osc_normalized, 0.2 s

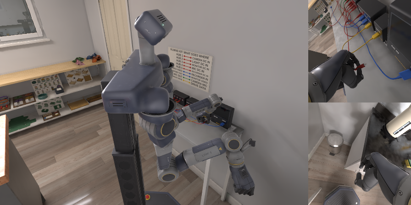R 429 -186 109, -4 22 -97, 46 -86 -21, 6, tips 17 32 106, 18 62 108, 6 43 74, -10 40 66, -22 39 59. L 369 328 69, 20 -12 -97, 68 -70 23, 0, tips 17 -39 104, 18 -58 107, 6 -45 63, -10 -42 56, -22 -42 51. Base. Camera 128 -698 835, -10 86 -49, 100 8 -5

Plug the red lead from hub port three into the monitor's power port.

[0.000, 0.000, 0.000, 0.000, 0.000, 0.000, 0.89, 0.000, 0.000, 0.000, 0.000, 0.000, 0.000, 0.000, 0.000, 0.000, 0.000, 0.000, 0.000, 0.000, 0.000, 0.000, 0.057, 0.040, -0.036, -0.005, -0.012, 0.028, 1.00, 0.000, 0.000, 0.000, 0.000, 0.000, 0.000, 0.000, 0.000, 0.000, 0.000, 0.000, 0.000, 0.000, 0.000, 0.000, 0.000, 0.000, 0.000]
